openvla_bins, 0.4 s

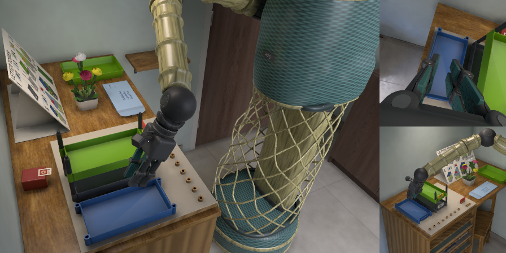R -139 131 867, -49 80 36, -45 -58 67, 24. Base. Camera 838, 8 -78 -62

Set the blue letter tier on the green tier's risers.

117 188 133 128 128 128 54 128 128 128
